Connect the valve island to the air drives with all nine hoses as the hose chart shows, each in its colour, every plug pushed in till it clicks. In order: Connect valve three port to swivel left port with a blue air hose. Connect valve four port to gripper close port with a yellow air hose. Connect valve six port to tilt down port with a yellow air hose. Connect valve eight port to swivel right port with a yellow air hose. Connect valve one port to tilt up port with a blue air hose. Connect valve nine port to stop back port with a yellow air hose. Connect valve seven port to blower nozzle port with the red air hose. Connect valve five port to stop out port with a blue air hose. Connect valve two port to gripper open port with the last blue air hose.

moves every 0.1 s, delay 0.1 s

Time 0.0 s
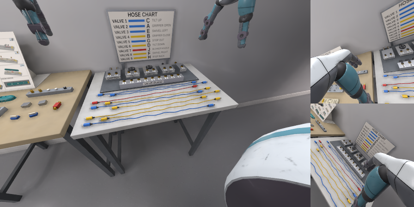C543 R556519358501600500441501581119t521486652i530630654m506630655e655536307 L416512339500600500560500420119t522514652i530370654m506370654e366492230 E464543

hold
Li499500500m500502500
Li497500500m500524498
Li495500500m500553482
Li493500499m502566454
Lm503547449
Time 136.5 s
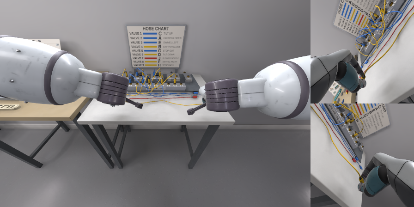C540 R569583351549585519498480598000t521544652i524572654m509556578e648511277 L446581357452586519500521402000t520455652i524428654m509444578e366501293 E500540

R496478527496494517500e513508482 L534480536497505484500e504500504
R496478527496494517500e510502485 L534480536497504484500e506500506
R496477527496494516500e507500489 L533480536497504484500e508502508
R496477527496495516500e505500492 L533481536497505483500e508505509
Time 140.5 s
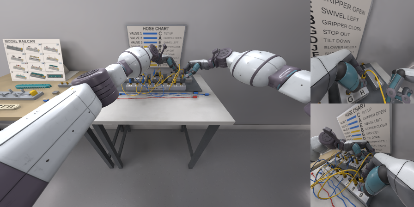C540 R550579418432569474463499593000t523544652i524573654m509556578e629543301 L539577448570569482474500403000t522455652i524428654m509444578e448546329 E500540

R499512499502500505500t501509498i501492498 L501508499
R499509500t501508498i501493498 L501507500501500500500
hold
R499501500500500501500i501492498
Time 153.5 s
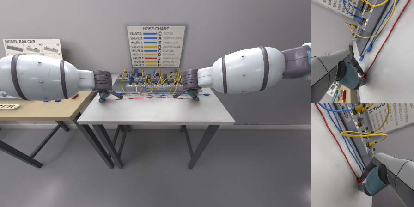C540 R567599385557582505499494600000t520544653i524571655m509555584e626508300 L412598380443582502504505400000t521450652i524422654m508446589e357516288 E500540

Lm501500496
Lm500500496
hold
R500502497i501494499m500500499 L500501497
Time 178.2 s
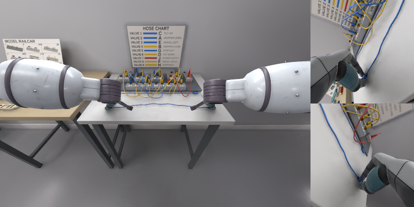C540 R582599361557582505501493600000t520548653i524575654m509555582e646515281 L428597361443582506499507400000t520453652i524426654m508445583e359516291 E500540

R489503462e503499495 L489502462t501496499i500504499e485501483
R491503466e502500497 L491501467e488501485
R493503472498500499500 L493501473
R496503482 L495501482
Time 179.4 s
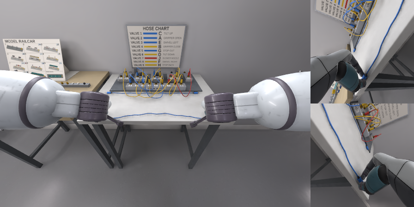C540 R577599341558582505500494600000t520547653i523578655m509555582e648516278 L423597341443582504500505400000t520455652i524424654m508445583e350517280 E500540

Ri499505500 Li499496500
hold
hold
Ri499504500
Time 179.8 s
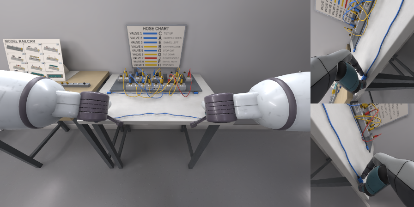C540 R577599341558582505500494600004t519544653i523581654m509555582e648516278 L423598341443582504500505400004t520457652i523421654m508445583e350517280 E500540

Li500499500
hold
hold
R499502500504500498500 L501501499504499503500i500500501
R498502499508501495500i500501501 L503501498508499505500
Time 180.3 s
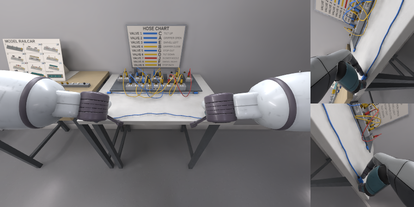C540 R577599341558581505500493600005t520544653i523583654m509555582e648516278 L423597342442581505501506400004t520457652i523420654m508445583e350517280 E500540

R498502497510502493500t501496501i500498501m500500504 L504502497510499507500t501504500i500501500m500501504
R498501497512502492500t501494500m500500506e483502521 L503502497511498509500t501505501m500501507
R497502496512502491500t501495500i500497500m500500503 L503502496513498509500i500501500m500500506
R497504497512502491500t501497500i500497500m500500503 L504504496513498509500m500499506e522504526
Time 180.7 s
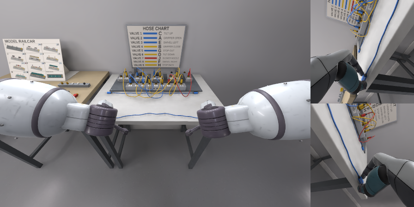C540 R576600340567572518501475597009t520539653i523582655m509554587e642518287 L424598340432572517501525403007t521462653i523421654m509446589e357520289 E500540

R496505497511502492500m500500503e478506525 L504505497511498508500m500500503e530490529
R497505497509501493500t501500500m500500506e467481529 L504505497508499507500t501499500m500500503e543464532
R500503498506501495500t500502500i500496500e469471524 L501502498505499505500t501498500i500503500e538461524
R501500497t501504499i501495499m500500502e482481512 L499499497t501495499i500504499
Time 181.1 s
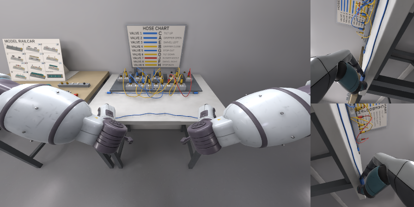C540 R575601339574562526500462592008t521538653i523579655m509554592e630513297 L425599339426562525500537407007t521461653i523421655m509446592e371510300 E500540

Rt501511498i502488497m500500497e494493503 Lt500499500i500501500e505495503
Rt500499500i500499500m500500501 Li500501500
Rt500498500i500501500m500500501 Lt500494499i501506499m500500498
Rt500503499i500496499m499500500 Lt500499500i500501500m500500501
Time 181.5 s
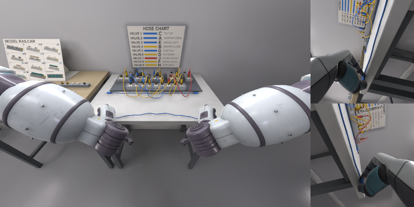C540 R575601339574562526500462592004t522541653i524575654m509554592e629512298 L425599339425562525500537407003t521459653i524425654m509446592e373508301 E500540

Rt501513497i502487496m500500496 Lt500497500i500503500m500500501
Rt502521494i503480493 Lt501495499i501505499m500499500
Rt502520493i503481493m500500496 Lt502486495i503514495m500500496
Rt503520493i503481493m500500496 Lt503479492i504521492
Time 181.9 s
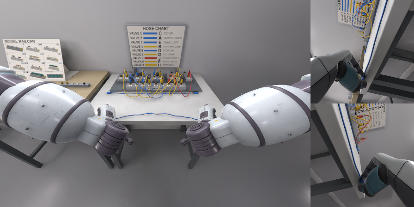C540 R575601339574562525500462592000t520544652i524571654m509554588e629512298 L425599339425562525500537407000t521456653i525427654m509445591e373508301 E500540

Rm500500496 Li503519492m500500496
Rt505519494m500500496 Lt503480493i502519493m500500496
Rt505519493m500500496 Lm500500496
Lt505480493m500500496
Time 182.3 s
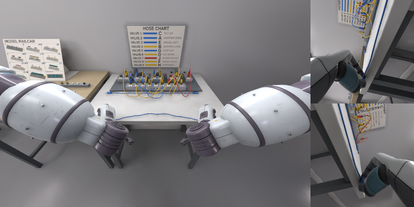C540 R575601339574562525500462592000t520544652i524571654m509554584e629512298 L425599339425562525500537407000t520455652i524428654m509445587e373508301 E500540

R500500500m500500496 Lm500500496
R499497501499500501500 L501497501499500499500
R498493502497499502500 L502492502498501497500m500500496
R496485504495499505500m500501499 L504485504495502495500e488486485
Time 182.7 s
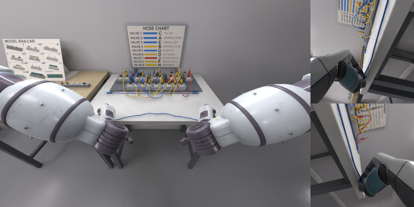C540 R575600339574563525500463593000t520545652i524571654m509555579e629511297 L426598339426563524500536407000t520455652i524428654m509445582e372508300 E500540

R494478506494498507500e519490479 L507479505493503493500e482488479
R491474514494497510500e526498473 L512474511493504490500t506480493m500499498e474497475
R490474522494496513500e529505470 L516474518493504487500e473506476
R490473532495495516500t506519494e528509471 L519474524494505484500e474510476
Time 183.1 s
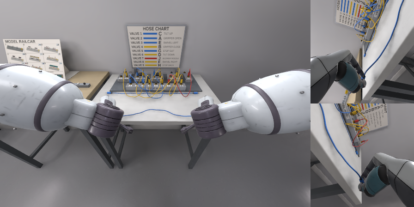C540 R571591344565573521501472596000t520545652i524571654m509555579e637508290 L430589343435573521500527404000t520455652i524428654m509445579e365504293 E500540

R490473539496495518500 L522475528495506483500e480506481
R489474541496494518500 L523476530495507482500e486500484
R489474541496494518500 L523475530495507482500
R489473541497494519500 L522475530496506482500
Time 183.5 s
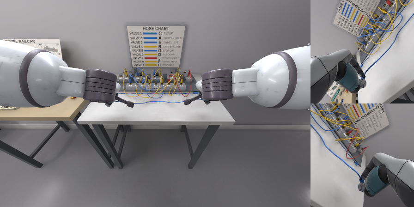C540 R566581359544588519500479598000t521544652i524571654m509555579e645509280 L441579355457588518497518402000t520455652i524428654m509444578e357506285 E500540

R489474542497494519500 L522476531496506481500
R489475542497495519500e502498497 L523477531495506481500e497500496
R489475542496495519500e499497500 L522477531495506482500e499498499
R489474542497494519500e497500504 L522477531495506482500e501502502
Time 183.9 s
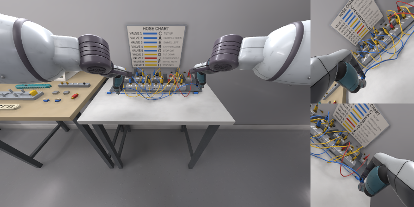C540 R560570377517597515498485599000t521544652i524571654m509555579e646509278 L451569368482598513493512401000t520455652i524428654m509444578e356506283 E500540

R490476542497494519500e495502507 L523478531495506481500e502505505
R489479543496495518500t506520493e492503512 L523481531495506481500e504506507
R489483544496495518500e489506516 L523484532496506482500t507480493e506507510
R488491545496495518500e487511520 L523491533495506482500e509511514
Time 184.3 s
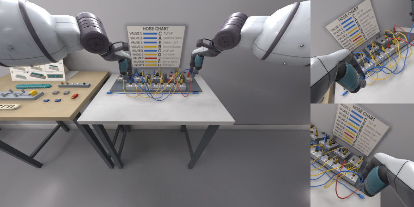C540 R553560397487599508492491599000t521544652i524571654m509555579e642509284 L464559382512599504485506401000t520455652i524428654m509444578e359507287 E500540

R487497546496495519500e484514523 L525497533494506482500e512515518
R486504546496495518500e481519527 L526503534494506482500e514519520
R487507546496495518500e478525529 L526505535494506482500
R486508546495495518500e473529531 L525506534494506482500
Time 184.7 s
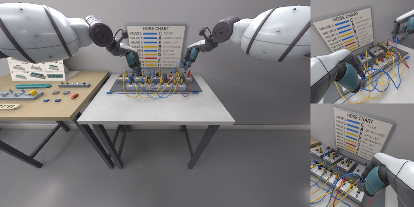C540 R547559414465594500487495599000t521544652i524571654m509555579e636514292 L474558394534594494478502402000t521455652i524428654m509444578e363511293 E500540

R486509546495495518500e467532535 L526507533494506482500
R485508547495495518500e460534536 L526507534494506482500
R486508546495495517500e452533537 L526507534494506482500
R487513541496496516500e451531533 L524511531495505484500
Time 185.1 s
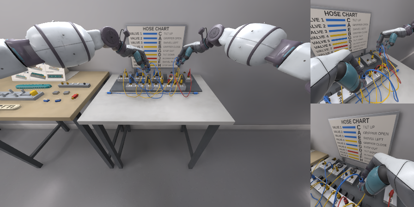C540 R539561436440579487478500598000t521544652i524571654m509555579e615530311 L488560410557579480467499406000t521455652i524428654m509444578e376527307 E500540

R488516535497497513500 L522514527496504487500
R491521524498498509500 L516520518497502491500
R494525513499499505500 L510525510498501495500
R497528507 L505528505
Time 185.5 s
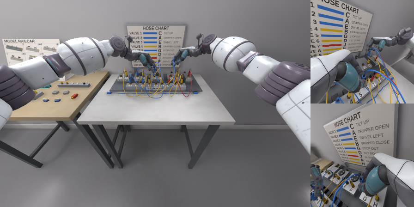C540 R535568446430569481474500597000t521544652i524571654m509555579e600538319 L495566417566570473463499407000t521455652i524428654m509444578e385537313 E500540

R498527504 L504528502500500499500e503515500
R498522503t507520492i503482493 L502523501
R499514502 L501515501
R499507501t503520493i504480493 L501507501
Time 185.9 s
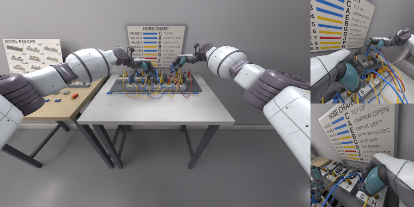C540 R535579448430569482474500597000t522544652i524571654m509555579e595545321 L497577419567569472462499407000t521455652i524428654m509444578e388545314 E500540

Lt503479493i504519493
hold
Rt504521493i502479492
Lt504479493i502520492
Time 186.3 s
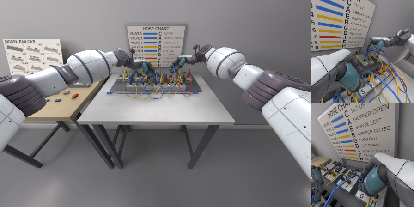C540 R534580448430569482474500597000t519545652i527571654m509555579e594545322 L497577419567569473463499407000t519454652i527428654m509444578e388546315 E500540

hold
hold
hold
hold
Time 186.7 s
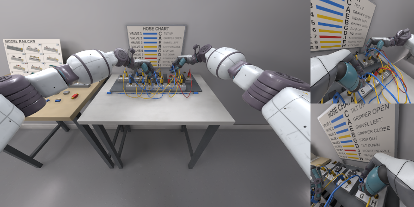C540 R534580448430569482474500597000t519544652i526571655m509555579e594545322 L497577419567569473463499407000t518454652i526428654m509444578e388545314 E500540

R499503500496500497500 L501502500496500502500
R497506500493500495500 L501505499492500504500
R497507500494500496500 L502506499494500503500
R499507500 L500507500497500502500
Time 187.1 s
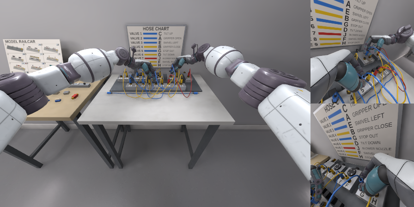C540 R534581448433570477475507596000t519544652i526571655m509555579e591544323 L497579419565569468463492407000t518454652i526428654m509444578e390544316 E500540

R500504500499500499500
hold
L501500500
hold
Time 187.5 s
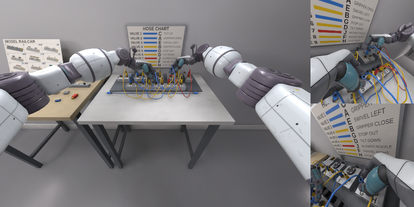C540 R534583448434571476475509596000t519544652i526571655m509555579e589543324 L497580418564569467463490408000t518454652i526428654m509444578e391544316 E500540

hold
hold
L499500501
R500501501 L499501501
R500502501 L500503501
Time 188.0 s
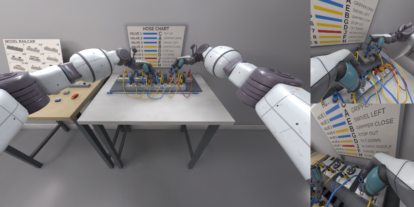C540 R534583448434571476475509596000t519544652i526571655m509555579e589543324 L497580419564569467463490408000t518454652i526428654m509444578e391544316 E500540

R499504500 L500504501
R500505500 L500505500
R500505500 L500505500
R500504500 L500505500
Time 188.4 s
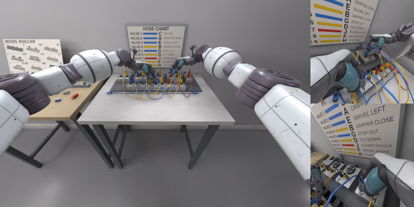C540 R534584448434571476475509596000t519544652i526571655m509555579e588544324 L497581419564570467463490408000t518454652i526428654m509444578e391545316 E500540

R500505501 L500505501
R500505501 L501505501
hold
hold
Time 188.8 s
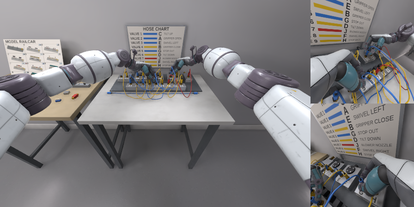C540 R534585448434571476475509596000t519544652i526571655m509556578e588545324 L497582419564569467463490408000t519454652i526428654m509444578e391545317 E500540

hold
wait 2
R499505501499500499500t505526490i503475489 L501505501498500501500t506475491i502524490
R499506501499500498500t506530489i504472487 L501506501497500502500t506472488i503528487
R499508501t506530488i504471486 L501508501t506471488i504529487
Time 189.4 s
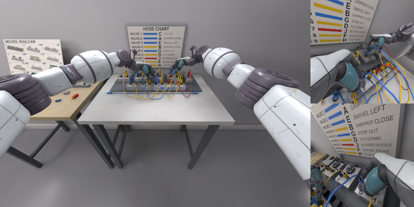C539 R534585448434571476475509596000t519544652i526570654m509556578e588545324 L497582419564569467463489408000t518454652i525428654m509444578e392545317 E500540

R500510502t506530488 L500511502e501500500
R500512502t507531487i506470486 L500512502t507470488
R501512502 L501512502
R501514502 L501514502
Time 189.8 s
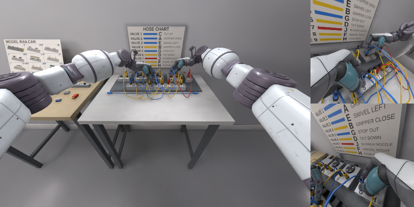C539 R534586449435572476475509596000t518544652i524570654m509556578e587545325 L497583420563570466463488408000t518454652i527430654m509444578e393544318 E500540

R501516503 L501515502
R501518503 L501516502
R501519503 L501517502
hold
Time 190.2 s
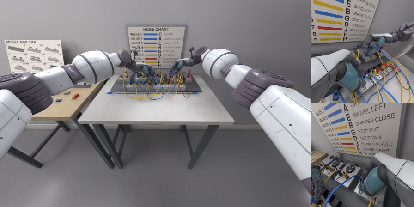C539 R534586449435572476475509596000t519544652i524570654m509556578e586546326 L497583420563570466463488408000t519455652i527430654m509444578e393545318 E500540

R501515502
hold
hold
hold
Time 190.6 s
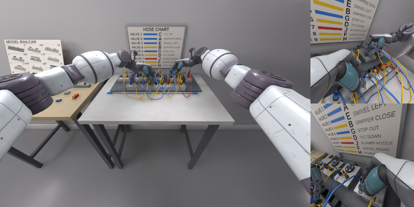C539 R534587449435572476475509596000t519545652i524570654m509556578e585546326 L497583420563570466463488408000t519455652i527430654m509444578e393545318 E500540

hold
L503516502499500502500
L505516503499500503500
L505516502498501503500
L504515502
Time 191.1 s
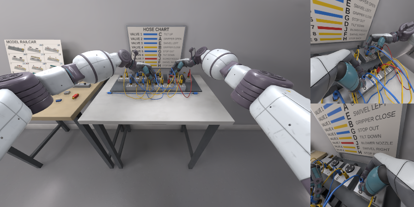C539 R534587449435572476475509596000t519545652i524570654m509556578e585546326 L497585420562571466464487408000t519455652i527430654m509444578e394544319 E500540

hold
hold
hold
hold
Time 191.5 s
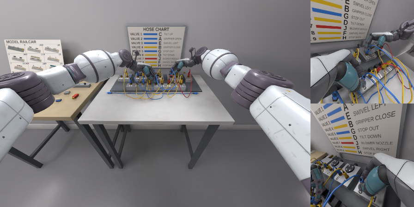C539 R534587449435572476475509596000t519545652i524570654m509556578e586546326 L497585420561571465463486408000t519455652i527430654m509444578e395544319 E500540

R501509502e503499500 L502508502
R501503502t506530488i506471487e504495500 L502504502
R501502502t505522492i504479491m500500502 Lt505478492i501520492m500501503
Rt504506498i501496498m500500506 L502504502t504495498i499505498m500501507
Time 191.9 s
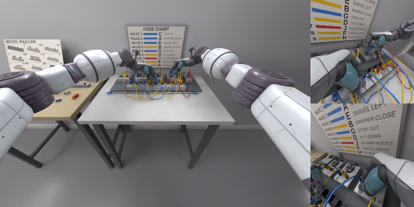C539 R534587448435572476475510596000t519544652i524570654m509556579e586544325 L497584420561571465463486408000t518455652i527430654m509444578e394543318 E500540

Rt503494500i499507500m500499512 Lt503506501i498493501m500501512
Rt502493501i498509501m500499507 Lt504507501i498491501
Rt502493501i498509501 Lt504507501i498490501m500500506
Rt501495501i499504501m500500503 Li499496500m500500503
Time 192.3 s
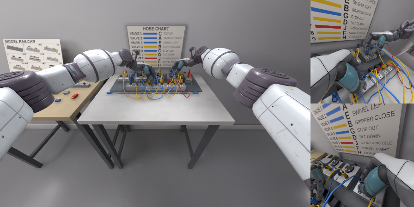C540 R534587448435572476475510596005t521540653i524576654m509555588e587544324 L497585420561571465463485408005t520461653i524424655m509446590e394544318 E500540

Rm500500503
R500500500i500499500 Li500501500
R502498501501500500500m500500502 L499499501
R505493501502500500500 L496495503
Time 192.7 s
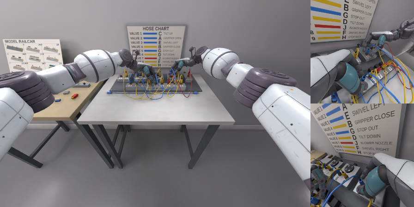C540 R534587448435572476475510596012t522535654i523580655m509555591e587544324 L498585420561571465463485408011t522464654i523421655m509446592e394544318 E500540

R509485501503500500500t500501500 L493489504t500500499
R513476500504500500500 L490484505t499499499
R515468497504500500500 L487479507
R517464494503500500500t499501500 L486475508t499499500e501488501
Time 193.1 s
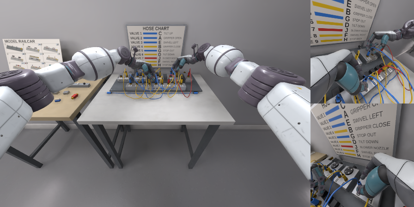C540 R538579449435573479475505597011t522536654i523579655m509554592e593540322 L494579421561571465463486408010t522464653i523421655m509446592e394541318 E500540

R517463490501500498500t499501500 L486471508e502483502
R518466487501500496500 L486469507
R520476482502501492500e535478483 L485470506501499502500
R521487478502502488500 L483474503502499504500
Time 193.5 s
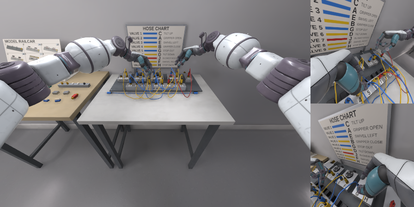C540 R546564444439577482476503597010t521537654i523579655m509554592e606531317 L488567425561571465464486408009t522463653i523421655m509446592e394534318 E500540

R522495474503503484500 L480482498503499508500
R522500472503503482500 L477491494503498511500
R522501472503503482500 L476497492504498513500
R522500473503503482500e527475475 L474500491504498514500e482477487
